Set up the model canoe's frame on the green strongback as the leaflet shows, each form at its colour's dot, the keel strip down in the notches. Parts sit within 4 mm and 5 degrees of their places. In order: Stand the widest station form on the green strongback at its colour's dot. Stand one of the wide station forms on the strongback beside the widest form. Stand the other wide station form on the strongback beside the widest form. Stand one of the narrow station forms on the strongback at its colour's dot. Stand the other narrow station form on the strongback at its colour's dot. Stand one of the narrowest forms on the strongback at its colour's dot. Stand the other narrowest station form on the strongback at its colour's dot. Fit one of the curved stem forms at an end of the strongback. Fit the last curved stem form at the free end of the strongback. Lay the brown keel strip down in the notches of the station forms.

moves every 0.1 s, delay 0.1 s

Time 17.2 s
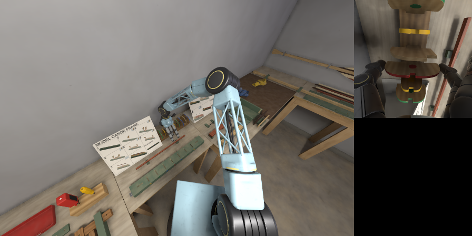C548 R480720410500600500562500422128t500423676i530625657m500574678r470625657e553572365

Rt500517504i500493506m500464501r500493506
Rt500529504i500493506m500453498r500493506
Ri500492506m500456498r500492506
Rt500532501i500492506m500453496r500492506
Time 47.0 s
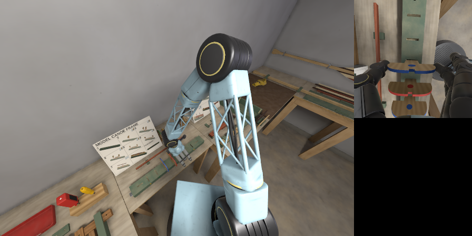C548 R506710351520597515562499422106t500431676i530595676m500561678r470595676e535535335

R500505500
R500506499
R500505500
R500505500
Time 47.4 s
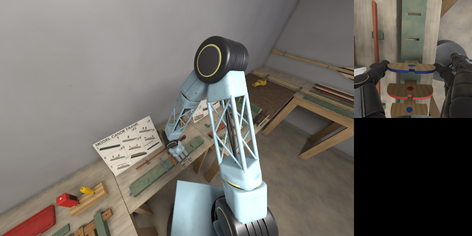C548 R506712351520597515562499422106t500431676i530595676m500561678r470595676e533537337

R501505500
R501506500
R500506500
R500505499
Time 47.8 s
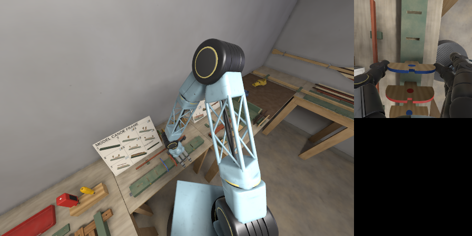C548 R506714351520597515562499422106t500431676i530595676m500561678r470595676e532539338

R500505499
hold
hold
hold
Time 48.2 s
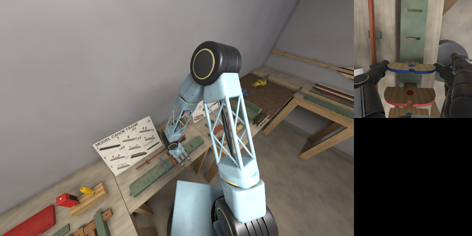C548 R506716351520597516562500422107t500431676i530595676m500561678r470595676e531540339

Rt500524500m500464496
Rt500508501m500488500
Rt500499500m500500501
Rm500501500
hold
Rt500499500m500500499
Rt500497501m500502500
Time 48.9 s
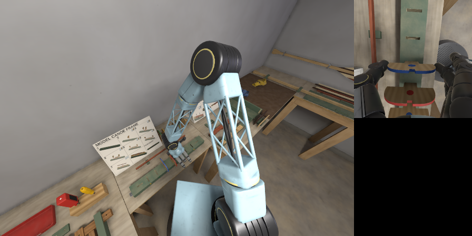C548 R506716351520597516562499422111t500429676i530595676m500563678r470595676e531540339

Rt500492501i500510495m500508500r500510495
Rt500490500i500517491m500512500r500517491
Rt500493500i500520488r500520488
Rt500497499i500516489m500505500r500516489
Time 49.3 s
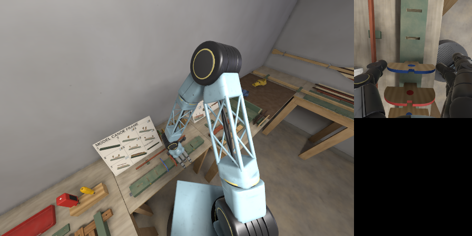C548 R506716351520597515562499422129t500420677i530607670m500572678r470607670e531540339

Rt500500499i500513490r500513490
Rt500501500i500509492r500509492
Rt500502500i500506495r500506495
R500497500t500503500
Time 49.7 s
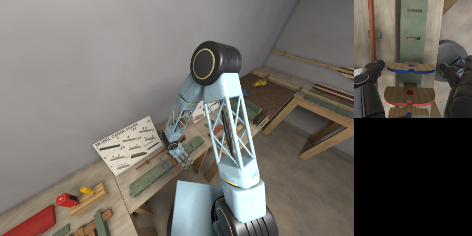C548 R506716351520597515562499422133t500419676i530622659m500575678r470622659e531540339

R500487500t500503500
R500475501
R497460504499500501500
R492453510498500503500
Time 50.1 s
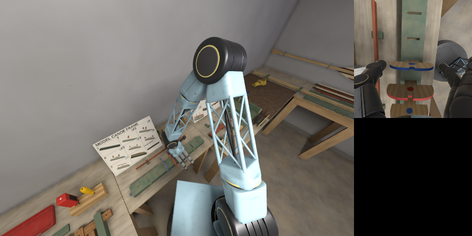C548 R506709351520597516562500422130t500422676i530625657m500575678r470625657e536533333

R482458523495500506500
R472471535493500509500e542501508
R465486545491501512500e541519528
R463496547490501513500
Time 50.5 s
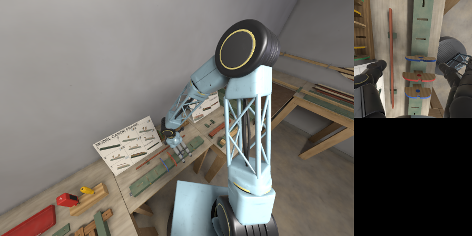C548 R497694361511599509562500422130t500423676i530625657m500575678r470625657e552531333

R462500547490500513500
R462502548490500513500
R462502549491500514500
R463504548491500514500
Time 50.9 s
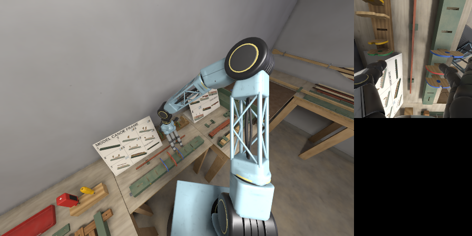C548 R481693379495600494562499421130t500423676i530625657m500575678r470625657e563548350

R466510543492500513500
R470520538493501511500
R478531527495501508500e510559532
R486539516497500506500e509555526
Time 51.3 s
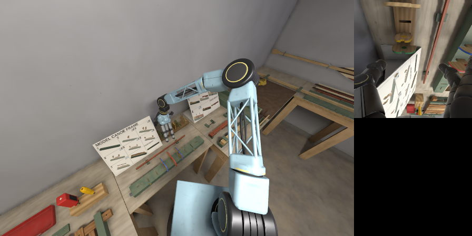C548 R467698396479596483562499421130t500423676i530625657m500575678r470625657e568571364

R494542507e504542518
R498540503
R500535500
R501529499
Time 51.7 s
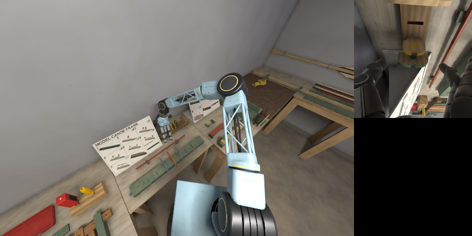C548 R465714399476595481562500422130t500423676i530625657m500575678r470624657e568585370

R500516500
hold
hold
hold
